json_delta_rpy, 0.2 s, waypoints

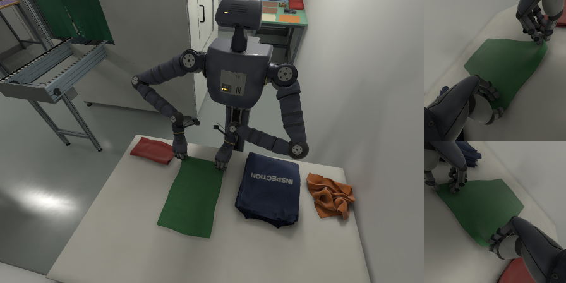R 364 -183 853, 0 0 -100, 89 45 0, 0, tips 15 39 125, 23 52 126, 4 52 126, -12 47 121, -28 49 109. L 337 17 838, 3 -1 -100, -97 23 -3, 23, tips 15 -28 124, 21 -65 125, 4 -67 125, -13 -65 122, -28 -67 109. Base. Camera 960 198 1767, -62 -23 -75, -33 94 -1

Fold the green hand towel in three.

{"right": {"position": {"x": -0.6, "y": -0.2, "z": 0.6}, "thumb": {"thumb_x": 5.0, "thumb_y": 36.7, "thumb_z": -19.3}, "index": {"index_x": -4.2, "index_y": -22.0, "index_z": -10.3}, "middle": {"middle_x": 0.7, "middle_y": -10.5, "middle_z": -6.4}, "ring": {"ring_x": 0.0, "ring_y": -0.1, "ring_z": 0.0}}, "left": {"position": {"x": 2.1, "y": 0.9, "z": -1.1}, "rotation": {"roll": 0.0, "pitch": 0.1, "yaw": -0.2}, "grip": 0.12, "thumb": {"thumb_x": 0.1, "thumb_y": -5.9, "thumb_z": 0.1}, "index": {"index_x": 0.0, "index_y": 7.9, "index_z": 0.1}, "middle": {"middle_x": 0.0, "middle_y": 6.6, "middle_z": 0.0}, "ring": {"ring_x": 0.0, "ring_y": 8.2, "ring_z": 0.0}, "little": {"little_x": -0.1, "little_y": 8.3, "little_z": 0.0}}}
